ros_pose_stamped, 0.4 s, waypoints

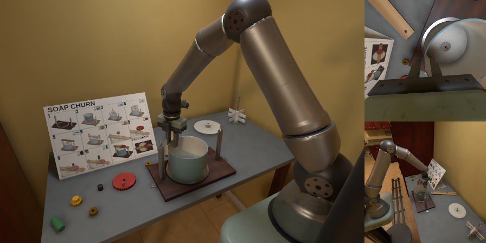R 516 151 927, 0 0 -100, -87 -50 0, 23. Camera -114 441 1401, 78 -41 -47, -46 -89 1
pose: {position: {x: 0.5164, y: 0.1508, z: 0.9270}, orientation: {x: 0.865, y: -0.501, z: -0.002, w: 0.001}}
gripper: {position: 0.0233}

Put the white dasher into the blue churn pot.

pose: {position: {x: 0.5344, y: 0.1042, z: 0.9776}, orientation: {x: 0.873, y: -0.488, z: 0.003, w: 0.004}}
gripper: {position: 0.0443}
